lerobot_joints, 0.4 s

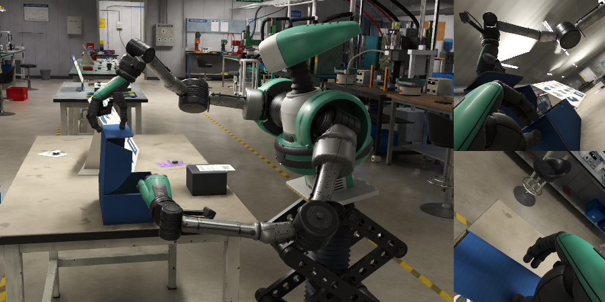R joints 108 8 -62 65 55 -97 47, 644 2 242, -10 0 -100, 100 1 -10, 46, tips 15 16 125, 24 77 125, 7 77 125, -10 41 66, -21 39 60. L joints 40 40 -22 82 142 -72 -88, 538 137 77, 11 -87 -48, -4 48 -88, 12, tips 15 -34 125, 24 -60 125, 7 -62 126, -10 -40 66, -22 -39 60. Torso joints 156. Base. Camera 705 1536 494, -24 -95 -20, -97 24 3
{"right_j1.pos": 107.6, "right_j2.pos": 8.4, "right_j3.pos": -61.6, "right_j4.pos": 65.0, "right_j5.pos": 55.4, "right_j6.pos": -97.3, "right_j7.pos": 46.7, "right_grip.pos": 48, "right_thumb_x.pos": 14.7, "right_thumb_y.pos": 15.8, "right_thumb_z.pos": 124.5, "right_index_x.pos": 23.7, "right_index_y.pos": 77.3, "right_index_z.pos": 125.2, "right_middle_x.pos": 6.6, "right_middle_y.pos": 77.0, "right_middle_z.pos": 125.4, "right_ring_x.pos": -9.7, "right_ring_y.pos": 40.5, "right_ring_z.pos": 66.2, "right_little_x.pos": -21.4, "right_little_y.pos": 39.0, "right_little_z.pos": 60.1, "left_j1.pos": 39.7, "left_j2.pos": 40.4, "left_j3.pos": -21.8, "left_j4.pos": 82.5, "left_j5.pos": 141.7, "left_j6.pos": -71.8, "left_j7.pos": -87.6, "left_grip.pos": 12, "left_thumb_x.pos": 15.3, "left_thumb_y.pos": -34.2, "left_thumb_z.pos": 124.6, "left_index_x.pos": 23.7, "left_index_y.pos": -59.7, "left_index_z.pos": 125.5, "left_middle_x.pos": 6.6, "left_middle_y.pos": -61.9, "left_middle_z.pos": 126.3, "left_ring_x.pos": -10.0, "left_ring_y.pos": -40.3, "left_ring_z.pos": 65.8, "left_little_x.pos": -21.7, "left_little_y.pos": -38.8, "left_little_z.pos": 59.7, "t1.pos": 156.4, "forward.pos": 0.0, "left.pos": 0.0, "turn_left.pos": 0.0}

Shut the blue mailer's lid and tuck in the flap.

{"right_j1.pos": 102.4, "right_j2.pos": 12.7, "right_j3.pos": -62.2, "right_j4.pos": 76.2, "right_j5.pos": 54.0, "right_j6.pos": -98.1, "right_j7.pos": 52.2, "right_grip.pos": 47, "right_thumb_x.pos": 14.9, "right_thumb_y.pos": 16.0, "right_thumb_z.pos": 124.6, "right_index_x.pos": 23.7, "right_index_y.pos": 77.3, "right_index_z.pos": 125.0, "right_middle_x.pos": 6.5, "right_middle_y.pos": 77.1, "right_middle_z.pos": 125.0, "right_ring_x.pos": -9.8, "right_ring_y.pos": 40.0, "right_ring_z.pos": 65.3, "right_little_x.pos": -20.9, "right_little_y.pos": 38.9, "right_little_z.pos": 59.5, "left_j1.pos": 39.8, "left_j2.pos": 40.4, "left_j3.pos": -22.6, "left_j4.pos": 82.1, "left_j5.pos": 140.7, "left_j6.pos": -71.8, "left_j7.pos": -87.5, "left_grip.pos": 0, "left_thumb_x.pos": 15.4, "left_thumb_y.pos": -33.7, "left_thumb_z.pos": 124.3, "left_index_x.pos": 22.7, "left_index_y.pos": -54.0, "left_index_z.pos": 123.6, "left_middle_x.pos": 5.6, "left_middle_y.pos": -47.9, "left_middle_z.pos": 120.8, "left_ring_x.pos": -9.9, "left_ring_y.pos": -40.3, "left_ring_z.pos": 66.2, "left_little_x.pos": -21.5, "left_little_y.pos": -38.8, "left_little_z.pos": 59.8, "t1.pos": 155.8, "forward.pos": -0.1, "left.pos": 0.0, "turn_left.pos": 0.0}
